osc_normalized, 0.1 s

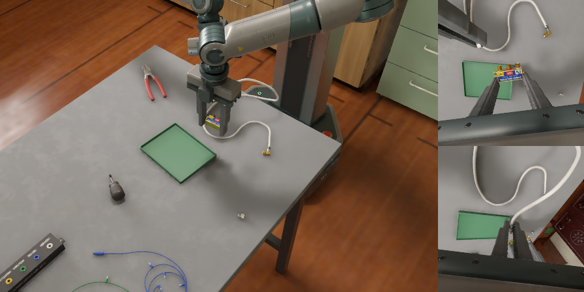R 604 160 132, 34 45 -82, -25 89 38, 10. L 688 230 133, 1 -2 -100, -20 98 -2, 54. Camera 1288 821 1020, -48 -45 -76, -69 72 0

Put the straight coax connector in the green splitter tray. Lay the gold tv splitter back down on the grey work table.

[0.055, -0.013, -0.013, -0.011, 0.054, -0.080, 1.00, 0.006, 0.082, -0.026, 0.004, 0.000, -0.114, 0.31]
